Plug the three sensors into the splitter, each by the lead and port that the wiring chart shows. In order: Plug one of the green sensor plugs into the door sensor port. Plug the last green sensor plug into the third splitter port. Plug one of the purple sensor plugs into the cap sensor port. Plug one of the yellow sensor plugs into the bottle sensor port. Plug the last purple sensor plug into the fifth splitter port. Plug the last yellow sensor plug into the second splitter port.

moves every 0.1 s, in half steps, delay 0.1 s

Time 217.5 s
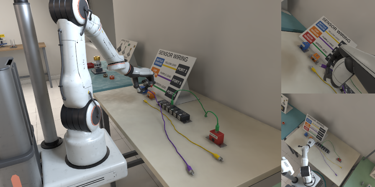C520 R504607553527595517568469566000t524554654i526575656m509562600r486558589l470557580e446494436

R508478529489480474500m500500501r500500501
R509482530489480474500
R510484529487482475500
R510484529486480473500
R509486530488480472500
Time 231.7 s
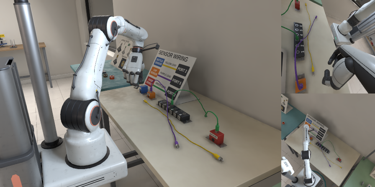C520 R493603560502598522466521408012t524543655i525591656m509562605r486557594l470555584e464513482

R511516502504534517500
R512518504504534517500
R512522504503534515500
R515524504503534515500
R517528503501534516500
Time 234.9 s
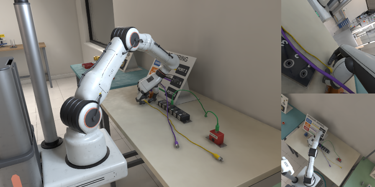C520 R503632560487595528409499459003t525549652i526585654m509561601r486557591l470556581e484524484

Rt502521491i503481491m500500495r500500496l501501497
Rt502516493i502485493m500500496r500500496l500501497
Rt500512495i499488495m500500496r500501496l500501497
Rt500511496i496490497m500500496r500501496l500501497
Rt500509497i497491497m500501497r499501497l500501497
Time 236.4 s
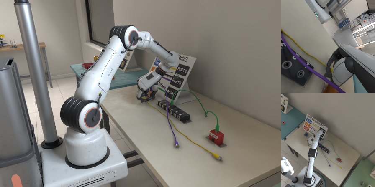C520 R503627559488595528409501458000t525556654i527577655m509562600r486558588l469557580e483522483

R460470498492482481500t500505498i500496498m500500498r500501498l501500498
R453464496493478476500t501506498i501495498m500500497r500501497
R450460498491476472500t501506497i501494497l501501498
R453460499491474472500t501507497i501493497
R457464501491476472500
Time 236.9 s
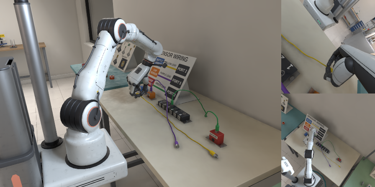C520 R493619559503598521420515441000t524557654i526577656m509562596r486559586l470557577e472515482

R461466503492476474500t501508496i501492496
R466468504492476474500t502509496i502491496
R472468505491476472500t502510495i502491495l500499501
R477470509492478471500i502490495m500500501
R482472513492478471500t502511494i502489494
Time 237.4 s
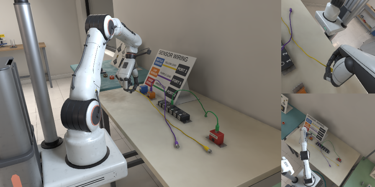C520 R485610560524596517442528423000t525557654i527577656m509562596r486559585l469557578e460511481

R489476512492478471500t502512494l501500500
R493478515492480471500m500500499
R497478517491480470500t502513493i502488493
R501482519493480469500i502487493l500500499
R505486521493482469500t502514492i502487492
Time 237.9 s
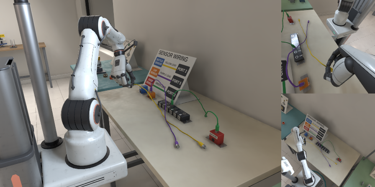C520 R484603565546587517468534412000t525557654i528577657m509562596r486559585l470557578e451512484

R509484523493482469500t501515492i501486492r500500499
R510486525492482467500m500501499l501501499
R510490525492484467500t502516491i502485491
R514492527492484467500t503517491r499501499
R517492527492484467500i504484490m500500499
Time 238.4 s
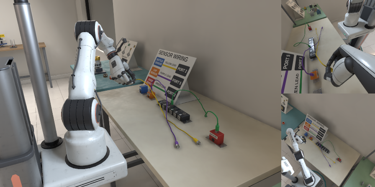C520 R488599573566572521494533406000t524558655i526577657m509563595r486559584l470558576e445517490

R515494526492484467500t503518490i504483490
R517498527491484465500
R517502527491486465500t503519489i504482489m500500499r500500499l500500499
R517506527491486465500
R517508527491486465500t503520488i504481488r500501499
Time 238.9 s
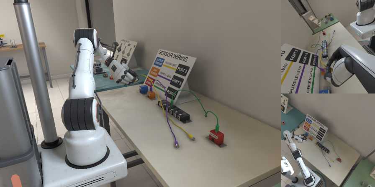C520 R493598581582551526517522404000t524558655i526577657m509563594r486559583l469558576e440525498

R515512526491486465500
R514518524492488467500
R513524523492488467500t503522487i504480487m500500499r500500499l501501499
R510524518492490471500
R506520513495492479500i504479486m500500498
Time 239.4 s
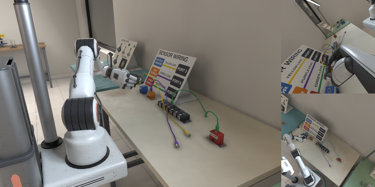C520 R498601589590528533533506406000t524558655i526577657m509563593r486560582l469559575e437537506

R502510506499496488500t504523486i505478485m500501498r500501498l500500499
R500502500499498496500t503520489i504481489m500501497r500501497l500501498
Rt502515491i503485491m500501497r500501497l500501497
Rt502513493i503488493r499502498
Ri503487493r499501499
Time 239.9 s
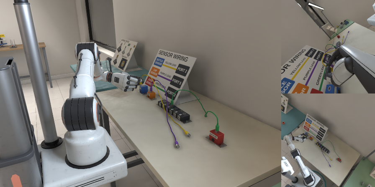C520 R498603591591521535536502407000t524558655i526577657m509564589r486561579l469560572e436541509

hold
hold
hold
R508498519
R515498543
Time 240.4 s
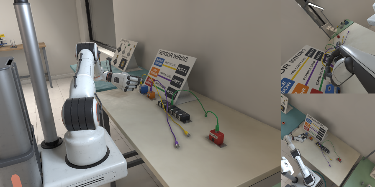C520 R498603591591522535536502407000t526558655i529576657m509564588r485561579l469560571e436541509

R519502552
R517502549t501516491i501485491m500500501l501500501
R514502541t501519489i501483489
R511504534t503521487i503480487
R508506522t504524485i505478485
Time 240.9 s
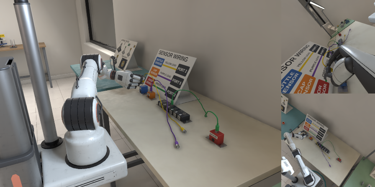C520 R503604604591522534535502406000t524558655i527577657m509564589r485561579l469560572e438556515

R504508512t504526484i505475483
Rt504527483i505474482
hold
Rt504524485i505477485m500500499
Rt503520488i504481488m500501497r500501498l500501498
